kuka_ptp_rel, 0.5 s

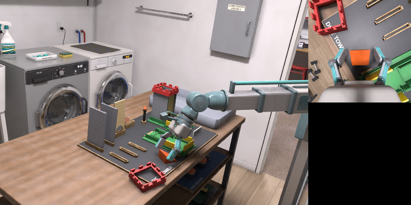R joints 45 86 102 111 11 -58 -22, 632 -524 45, 45 -23 -86, -45 -89 0, 77. Torso joints 643. Base. Camera 1447 -46 609, -77 -52 -36, -59 80 10

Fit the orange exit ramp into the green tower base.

GRIP(20.5)
